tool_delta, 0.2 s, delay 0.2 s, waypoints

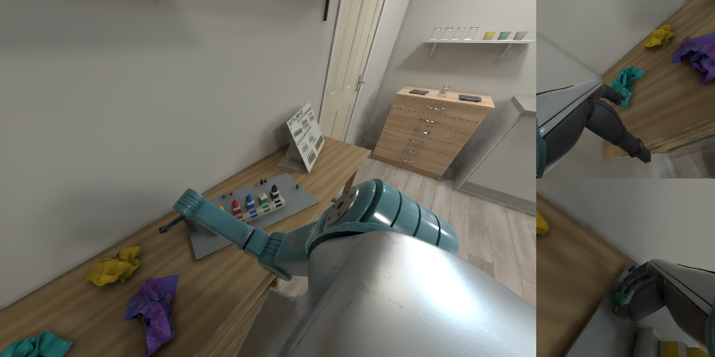R -284 557 429, 0 100 0, -54 0 84, 27, tips 15 25 124, 24 66 126, 7 68 126. L -352 456 -90, 5 100 -3, 86 -6 -50, 96, tips 15 12 123, 21 -106 124, 4 -106 125. Base. Head -60 38. Camera 1370, 0 61 79, 100 0 0

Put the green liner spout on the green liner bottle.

R500500504500500500493t500504500i500496500m500495500 L500500500500500500500 B500499500 E501500
